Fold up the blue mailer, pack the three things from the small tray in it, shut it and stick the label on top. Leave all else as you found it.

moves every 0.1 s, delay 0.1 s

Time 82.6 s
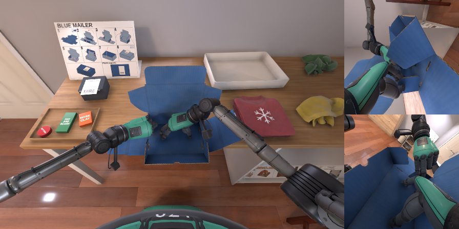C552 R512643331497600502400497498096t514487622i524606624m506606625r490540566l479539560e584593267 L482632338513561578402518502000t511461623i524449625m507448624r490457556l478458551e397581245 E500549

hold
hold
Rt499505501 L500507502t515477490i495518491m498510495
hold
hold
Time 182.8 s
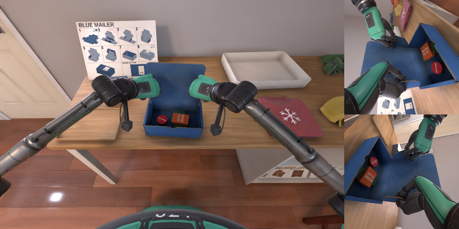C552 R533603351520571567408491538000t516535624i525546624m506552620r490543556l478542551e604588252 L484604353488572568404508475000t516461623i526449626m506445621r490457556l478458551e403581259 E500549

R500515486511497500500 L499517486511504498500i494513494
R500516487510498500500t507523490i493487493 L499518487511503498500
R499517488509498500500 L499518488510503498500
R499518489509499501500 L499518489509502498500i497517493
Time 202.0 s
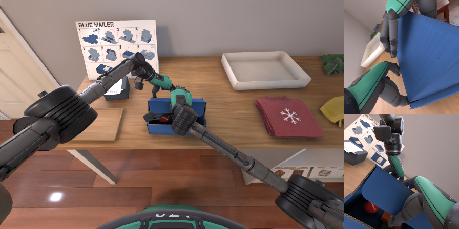C552 R510618353499591541499459591096t516488623i522604625m504606625r488607621l472605602e580596262 L497630375499600506400500494068t514494625i523412625m506411625r490459562l479460556e450563296 E500549

R500499502500500500500t499504501 Lm500499500r500500502
R500498491498500500500t499504501e504499500
R500496483497500500500t500504501 Lr500500501l500500501
R500493481495500500500t500504501
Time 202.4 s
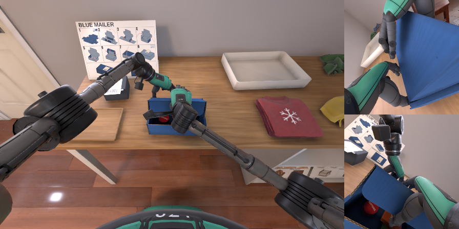C552 R510618351499592539499461592096t515490623i522604625m504606625r488607621l472605602e581596262 L497630375499600506400500494070t514495625i523411625m506410625r490459564l478461558e450563296 E500549

R500491482494500500500t500504501 Lr500500501
R500488483494500500500t500502500
R500486485495500499500
R500485486
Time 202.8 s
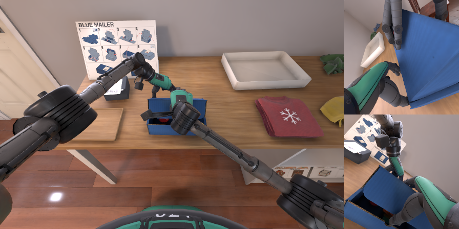C552 R510613343499595532498468595096t515491623i522604625m504606625r488607621l472605602e581596261 L497630375499600506400500494070t515495625i523410625m506410625r490459565l478461558e449563296 E500549

R500483488498500500500 Lt500501500
R500484491
R500484495500500500500
R500484497501500500500e500497506
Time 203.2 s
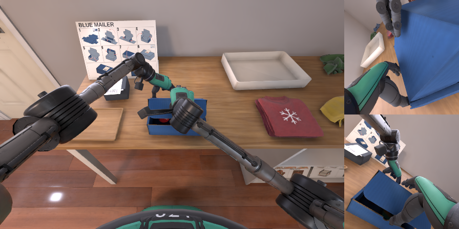C552 R510606339499595530498470595096t515491623i522604625m504606625r488607621l472605602e581596261 L497630375499600506400500494071t515496625i523410625m506410625r490459565l478461558e449563296 E500549

R500485497501500500500
R500492498
R500497499
hold
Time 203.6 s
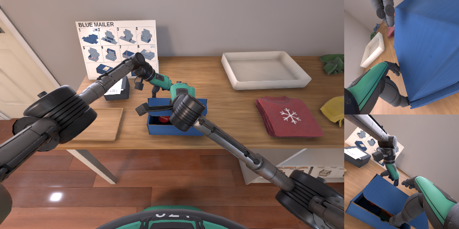C552 R510602339499595531498469595096t515491623i522604625m504606625r488607621l472605602e581595263 L497630375499600506400500494071t515496625i523410625m506410625r490459565l478461558e449563296 E500549

hold
Rt501501500
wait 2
R500500499
hold
Rt500498500 Lt500501500r500500501l501500501
Rt499496500 Li500499500
Rt499496500
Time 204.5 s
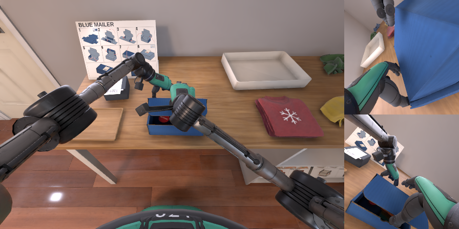C552 R510602338499595531498469595096t516490623i522604625m504606625r488607621l472605602e581595263 L497630375499600506400500494072t515496625i523410625m506410625r490460565l479461559e449563296 E500549

hold
Li501499500
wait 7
R500500499
hold
hold
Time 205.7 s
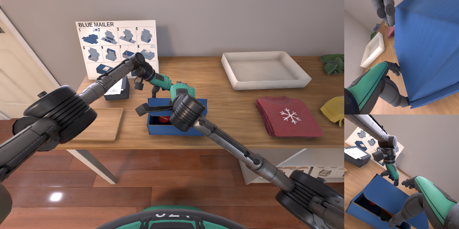C552 R510602338499595531498469595096t515488623i522604625m504606625r488607621l472605602e581595263 L497630375499600506400500494072t515497625i524409625m506410625r490459566l479461559e449563296 E500549

hold
R500494496t500510502i499495501m500494500r500493500l500496502
R500489492502500500500t500516502i499489501m500489500r500488500l501492504
R500487490503500500500t500515501i500490500m500488500r500487500l501492504
R501488490503500500500t500508500i500494499m500488500r500487500
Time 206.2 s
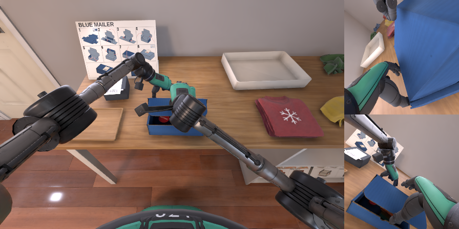C552 R510599336499594533498467594083t515499625i521595627m504599625r488598621l472599605e581596262 L497630375499600506400500494072t515497625i524409625m506410625r490459566l479461559e449563296 E500549

R501487492503500500500t500494500i500494499m500488500r500489500l500495502
R501488495504500500500t500502500i500499500m500499500r500496500l500493503
R501490500504500500500t500515500i500494501m500499500r500499500
R501493505504500500500t500498499i500499500m500498500r500498500l500493502
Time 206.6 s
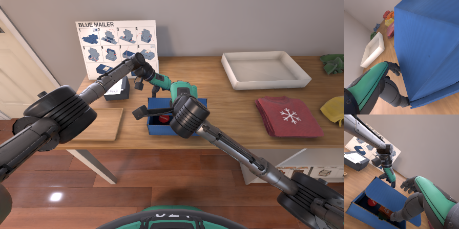C552 R510594334499593538498462593074t515501625i521590626m504589625r488587621l472592608e582596262 L497630375499600506400500494072t515497625i524409625m506410625r490459566l479461559e449563296 E500549

R500498508t500498499i500497500m500495500
R500504509t500499499i500499499m500495500
R500507508499500500500t500502500i500497500
R500509506498500500500t500504500m500499500 Li499500500
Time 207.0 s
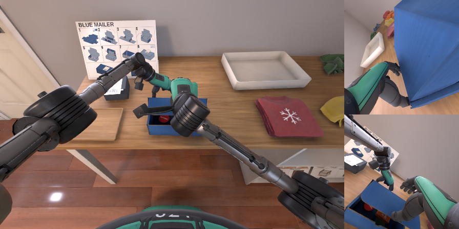C552 R511594337499592540498460592066t515505624i521586626m504585625r488585621l473586610e582595262 L497630375499600506400500494072t515497625i524409625m506410625r490459566l479461559e449563296 E500549

R500510503498500500500t500506500i500497500m500498500
R500512502497500500500t501520498i500491499m500495499
R500513503497500500500t502531495i500485498m500492498
R500513504497500500500t500498500i500502500m500502500 Li501500500
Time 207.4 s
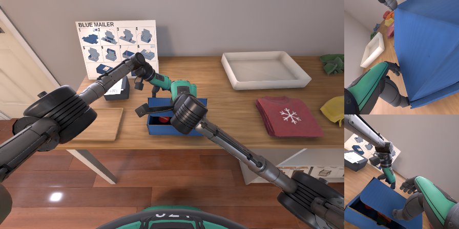C552 R511599339499593536498464593049t516516624i521580625m504581625r488585621l472586610e581596262 L497630375499600506400500494072t515497625i523409625m506410625r490459566l479461559e449563296 E500549

R501513505496500500500t499486501e501498502
R501513506496500500500t498477502
R500513507496500500500t499484500
R500513507495500500500t499490499
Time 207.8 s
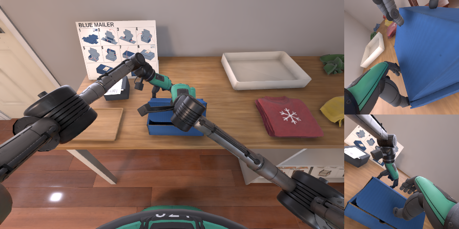C552 R511605341499595531498469595061t515508624i521584626m504584625r488585621l472586610e581595263 L497630375499600506400500494072t515497625i524409625m506410625r490459566l479461559e449563296 E500549

R500511509496500500500
R500510510497500500500t500501500
R500510510t500504501
R500510510t500506501
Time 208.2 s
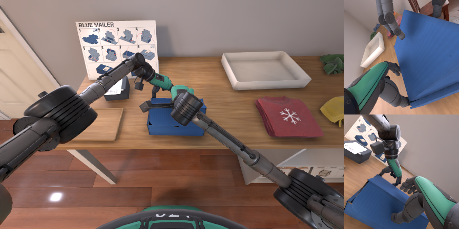C552 R511610344499597525498475597070t515500624i521584625m504584625r488585621l472586610e580595264 L497630375499600506400500494072t515497625i524409625m506410625r490459566l479461559e450563297 E500549

R500512505505500500500t500508501
R501514500510500500500t500511501
R501514494514500500500t501513500
R500512491516500500500t501513500
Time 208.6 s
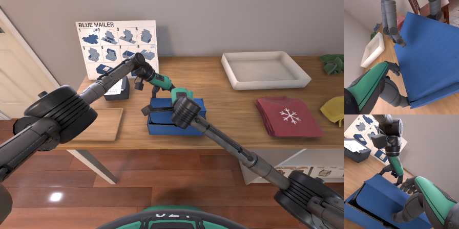C552 R511615346499594533498467594068t514501624i521584625m504584625r488585621l472586610e582597260 L497630375499600506400500494072t514497625i523409625m506410625r490459566l479461559e450563297 E500549

R500509490516500500500t501513500
R500507490514500500500t501511500
R500504493508500500500t501509500 Lt501501499i502500500
hold
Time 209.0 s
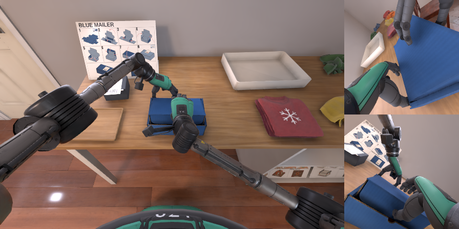C552 R511618342499586551498449586058t515511624i521584625m504584625r488585621l472586610e585599253 L497630375499600506400500494072t514497625i523409625m506410625r490459566l479461559e450563297 E500549

hold
R500500501501500500500t501504500 Lt501501500
hold
Rt501503500 Lt500500501
R500500501500500500500
R501500500494500500500t501502501e501498506
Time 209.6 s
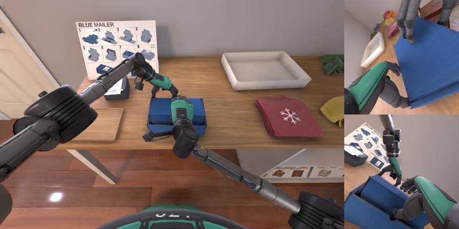C552 R511618342499585552498448585057t515512624i521584625m504584625r488585621l472586610e585599253 L497630375499600506400500494073t515498624i524409625m506410625r490459566l479461559e450563297 E500549

R502500499487500500500t501501501 Lt500499500
R502500498484500500500
R502501497483500500500t500501500
R501504496483500500500t499501500
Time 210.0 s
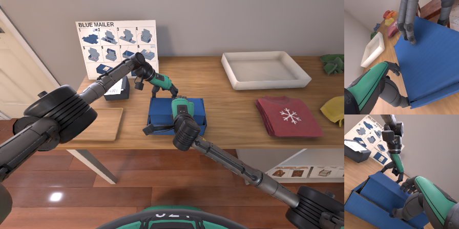C552 R512619340499593535498464593058t516512625i521584625m504584625r488585621l472586610e583597256 L497630375499600506400500494073t515497625i524409625m506410625r490459566l479461559e449563296 E500549

R500507495484500499500t499499500
R499510495486500499500t499498500
R499510496489500500500t499497500m500498500
R500507497493500500500m500496500
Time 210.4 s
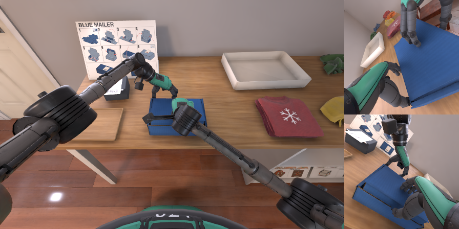C552 R512622338500599514498486599060t515511625i521584625m504587625r488585621l472586610e580597259 L497630375499600506400500494072t515497624i525409625m506410625r490459566l479461559e449563296 E500549

R500503498 Li499500500
R500501499m500495500
hold
Rm500495500
R500502500m500495500
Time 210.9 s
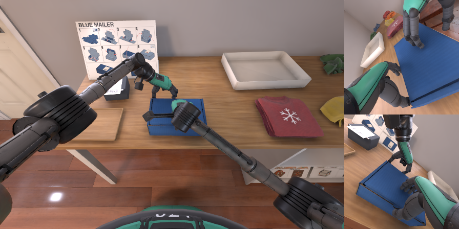C552 R512623337500599511498489599061t515509625i521584625m504586625r488585621l472586610e580597260 L497630375499600506400500494072t515497624i524409625m506410625r490459566l479461559e449563296 E500549

R500503500
R500503499m500495500
hold
R500502499
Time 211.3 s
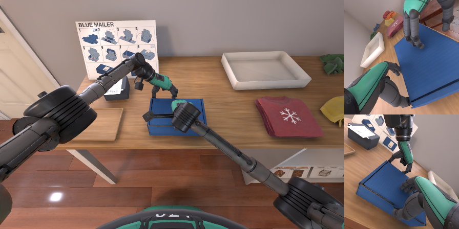C552 R511624337500599511498489599060t515509625i521584625m504584625r488585621l472586610e579597260 L497630375499600506400500494072t515497624i524409625m506410625r490459566l479461559e449563296 E500549

R500503499
Rm500497500
R500502500
R501502500m500498500
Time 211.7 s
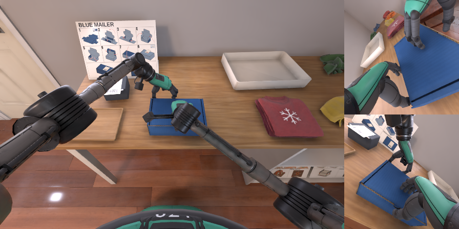C552 R511624337500599511498489599059t515509625i521584625m504583625r488585621l472586610e579597259 L497630375499600506400500494072t515497624i524409625m506410625r490459566l479461559e449563296 E500549

hold
Rm500499500
hold
R501500500500499500500i500498500m500496500r499497500l500498500 L500498500t500498500i500503500m500503500
R504490502501496500500t500506499i500492500m500491500r499492500l500493500 L502487502499498500500t500492500i500509500m500508500
R508478505503493501500t500510499i500488500m500488500r500488500l500489500 L503475504497495499500t500489500i500512500m500512500
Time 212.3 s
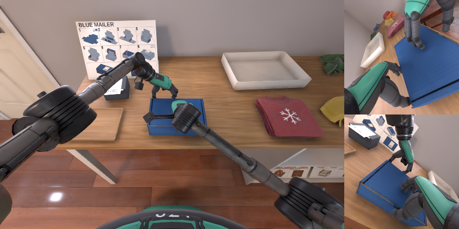C552 R512623338500599511495489599056t515510625i521582626m504579625r487582621l473584610e581597259 L497628375499600505400500493067t515495625i524413625m506413625r490459566l479461559e449562297 E500549

R513471507506490502500t500510500i500488500m500488500r500488500l500490500 L503467504496493499500t500489500i500512500m500512500
R517473508506486502500t500511500i500488500m500488500r500488500l500490500 L501467502497490499500t500490500i500512500m500512500
R521483509505483502500t500510500i500487500m500488500r500489500l500490500 L497474497499483499500t500490500i500511500m500510500
R523493509505481503500t500510500i500487500m500489500r500489500l500489500 L492483492500476498500t500491500i500505500m500505500
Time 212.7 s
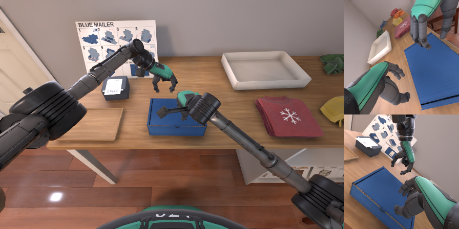C552 R519613341494598518476481595027t515523624i521567626m504564625r487567621l472570610e592592259 L497615376500600502403500476039t515482625i524428625m506428625r490459566l479461559e439562296 E500549

R525499508505479504500t500511500i500494500m500495500r500493500l500489499 L489488489501472497500t500501500i500501500m501500500
R528500508505476504500t500511500i500495500m500496500r500495500l500494499 L488488486502468497500t501493499i499505499m500505499r500500499e453508480
R531500509505474504500t501506498i500495498m500497499r500497500l500496500 L488489484502467497500t500499500i500502500m500502500r500500501
R531500510505475505500t500501500i500497500m500499500r500499500 L489490485502468497500t500493498i500503499m500503499r500501500
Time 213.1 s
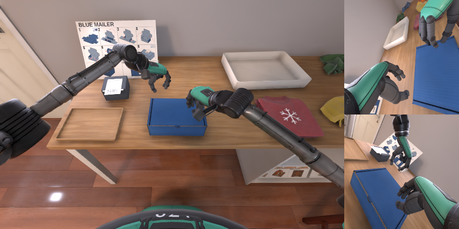C552 R530612345482596521446473580007t515535624i521558626m504557625r487559621l472560609e610580256 L492610370502600505424505436029t515476624i523433625m506432625r490459565l479461559e420566287 E500549

R530501510505477505500t500501500i500498500r500499500e524471500 L490490487502469497500t501482495i499508498m500507497r500500498l500500498
R529502510504478504500t501512497i500494498m500497499r500499500e512484500 L490491487502470497500t500499500i500499500m500499500r500500501l500500501
R528502510504478504500t500501500i500501500m499500500 L488491487502470497500r500500501l500500501
R528501510505477504500t500500501i500502500m500501500 L484492486508472497500t499510503
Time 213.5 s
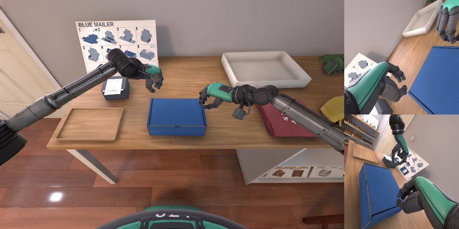C552 R542612349470593519425464556000t516541623i521553624m504555625r487558621l472559610e617572257 L487606365503599510460510409022t515470623i523434625m506433624r490460566l479461559e412568281 E500549

R528501510505475504500m500502501 L479493484517474497500
R519499506504481504500 L475495482524478497500m500500501
R507498502502491502500 L474497481529482497500
L472499481532484498500e483516460
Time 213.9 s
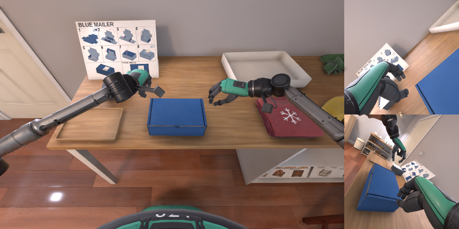C552 R550612352460591515416457533005t515537625i521557625m504557626r487557621l472559610e613575260 L477603359500591542493542410029t515475625i524432625m506431625r490460566l479461560e404575267 E500549

L470501482532485498500e488514462
R500500500500500500500 L465509487527490499500e487508466
R500501500 L457520493519495500500e484499471
L452528498513498501500e483492477
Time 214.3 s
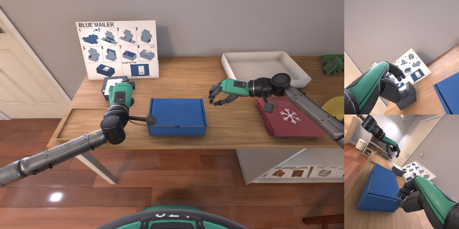C552 R550612352460591515416458533005t515537625i521557625m504557626r487557621l472559610e613575261 L461606355493568573507574433029t515475625i524432625m506431626r490460566l479461560e397578252 E500549

L450529500509499501500
L451530500508500501500
L452529501507500501500
L466520500505500501500
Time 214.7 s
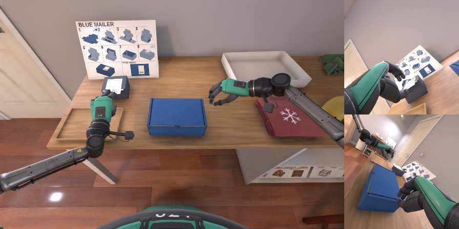C552 R550612352460591515416458533005t515537625i521557625m504557626r487557621l472559610e613575261 L440618355492558581506582443029t515475625i524432625m506431626r490460566l479461560e392574245 E500549

L486508500
hold
L501499500500500500500
hold
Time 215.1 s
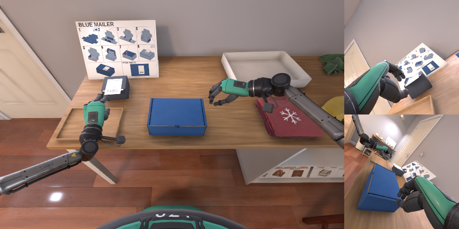C552 R550612352460591515416458533005t515537625i521557625m504557626r487557621l472559610e613575261 L436620355492556583505583444029t515475625i524432625m506431626r490460566l479461560e392574244 E500549

L500500501
L499504510501500500500
L498508523503500500500
L497511531504500500500
L497512532503500500500e519513521
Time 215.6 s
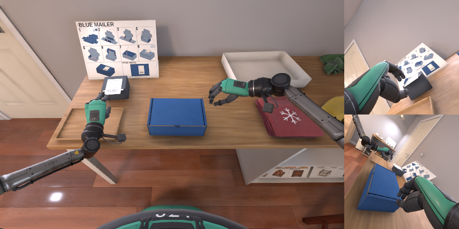C552 R550612352461591515416458533005t515537625i521557625m504557626r487557621l472559610e613575261 L436622362492553584505585447029t515475625i524432625m506431626r490460566l479461560e396579249 E500549

L497510529503499500500e518510521
L497508525
L497505521501500501500
L498502517
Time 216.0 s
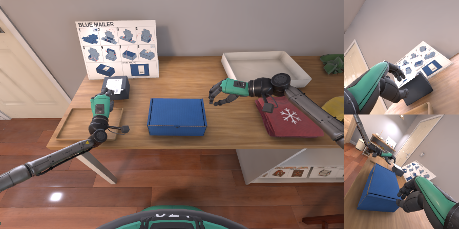C552 R550612352461591515416458533005t515537625i521557625m504557626r487557621l472559610e613575261 L435626374491550586505587450029t515475625i524432625m506431626r490460566l479461560e403582256 E500549

L499501515
L498501514
L499500510
L499500504
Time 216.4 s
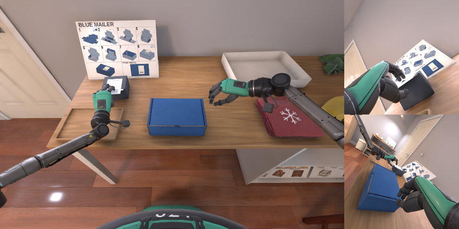C552 R550612352461591515416458533005t515537625i521557625m504557626r487557621l472559610e613575261 L434627380491550586505587450029t515475625i524432625m506431626r490460566l479461560e407583260 E500549

hold
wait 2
L500500500
Lt500495500i500503501m500505500
Lt500494500m500506500
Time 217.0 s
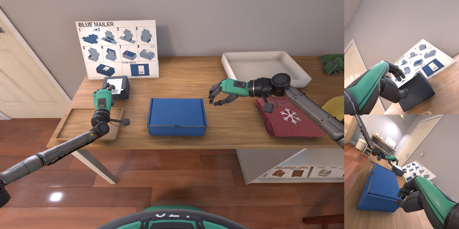C552 R550612352460591515416458533005t515537625i521557625m504557626r487557621l472559610e613575261 L434627381491550586505587450028t515475625i524432625m506432626r490460566l479461560e407583260 E500549

Lt500494500i500505500
Lt500495500i500507500m500506500
Lt500495500i500507500m500506500
Lt500495500i500506500m500506500
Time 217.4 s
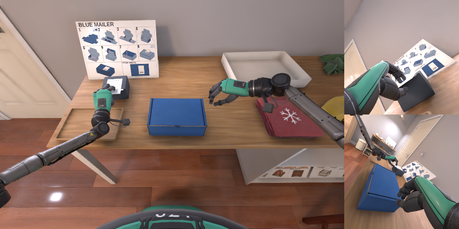C552 R550612352460591515416458533005t515537625i521557625m504557626r487557621l472559610e613575261 L434627381491550586505587450013t515468625i524439626m506440626r490460566l479461560e407583260 E500549

Lt500495500i500507500m500506500
Lt500495500i500507500m500506500
Lt500495500i500507500m500501500
Lt500495500i500501499m500500499
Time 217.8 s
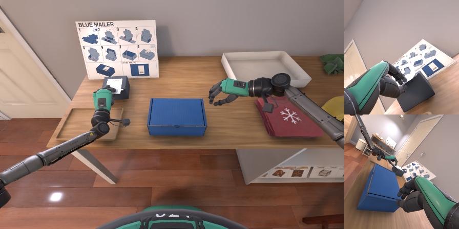C552 R550612352460591515416458533005t515537625i521557625m504557626r487557621l472559610e613575261 L434627381491550586505587451004t515463625i524445627m506445627r490460566l479461560e407583261 E500549

Lt500496499i499504498m500503498
Lt500493498i499507498m500506498r500500499l500500499
Lt501490496i498510497m500508497r500500497l500500497
Lt501487495i498510497m499508497l501500497
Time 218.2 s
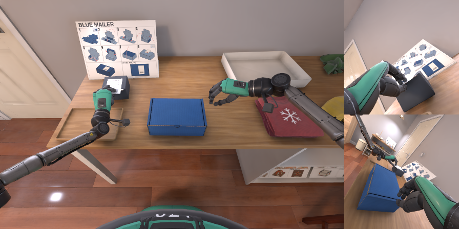C552 R550612352460591515416458533005t515537625i521557625m504557626r487557621l472559610e613575261 L434627381491549586505587451001t515462625i525446627m507445626r490460565l479461559e407583261 E500549

Lr500500497
Lt501490496r500500497l501499498
Lr500500497l501500498
L500502502r500500497l500500498
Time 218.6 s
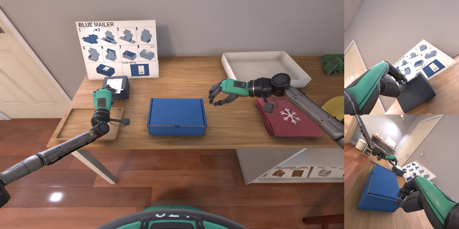C552 R550612352460591515416458533005t515537625i521557625m504557626r487557621l472559610e613575261 L434626381491549587505587451000t515460624i525446626m506446626r490460562l479460556e407583261 E500549

L500500505r500500497l500500498
L500499507498500500500l500500498
L499497508t501489497m500505498r500499497l500499498
L499495508498500499500
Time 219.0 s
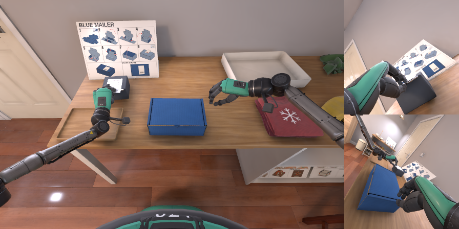C552 R550612352460591515416458533005t515537625i521557625m504557626r487557621l472559610e613575261 L434625383491550586505586450000t515461624i524449626m506449625r490460559l479460553e407582262 E500549

L499492508498500499500
L499489508497500500500t502488496m500502499r499499499l500499498
L499487507497500500500
L500484504497500500500
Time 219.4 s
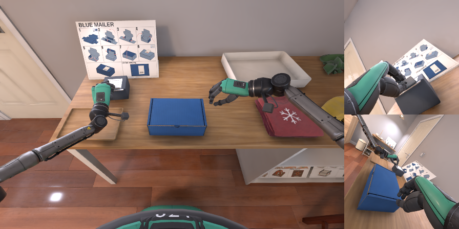C552 R550612352460591515416458533005t515537625i521557625m504557626r487557621l472559610e613575261 L434621384492554584505584447000t515460624i524449626m506448625r490459557l478459551e405581261 E500549

L501480501497500500500t502490496m500504498r500499499
L500477499497500500500
L500476498496500500500
L500474497495500499500
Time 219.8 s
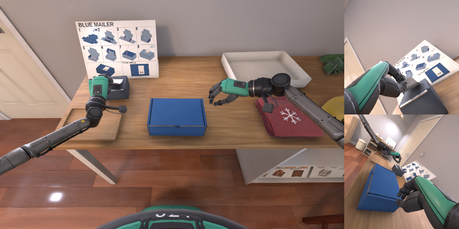C552 R550612352460591515416458533005t515537625i521557625m504557626r487557621l472559610e613575261 L434612384492558581506581442000t515460624i524449626m507448625r490458556l478459551e400577259 E500549

L501472496495500499500e485483498
L501472494496500500500e485481498
L501476493496500500500
L500486495
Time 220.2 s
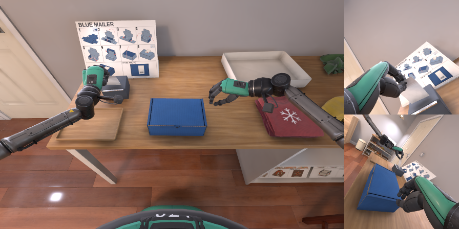C552 R550612352460591515416458533005t515537625i521557625m504557626r487557621l472559610e613575261 L434601381492564577506577437000t515460624i524449626m507448625r490458556l478459551e394570258 E500549

hold
L500500500
hold
R496501501 L507500497
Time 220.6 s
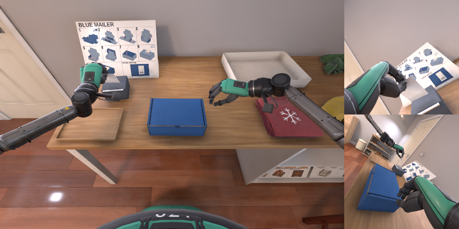C552 R550612352460591515416458533005t515537625i521557625m504557626r487557621l472559610e613575261 L434600381492564576506577436000t515460624i524449626m507448625r490458556l478459551e394569258 E500549

R484506505 L526497488499501500500
R474512508 L544495481499502500500
R471514508 L551495478499502500500
R476514507 L552495478499502500500e512511507
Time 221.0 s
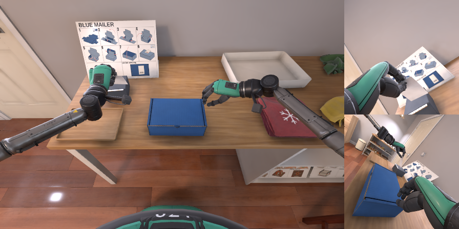C552 R541617355460591515416458533005t515537625i521557625m504557626r487557621l472559610e607578265 L450599374494565576505576435000t515460624i524449626m507448625r490458556l478459551e396573259 E500549

R485513504 L551494478499502500500e514511509
R494512501 L550495479499502500500e517513509
R497511499 L549497480499502500500e520515509
R498509499 L546498482499502500500e522516509
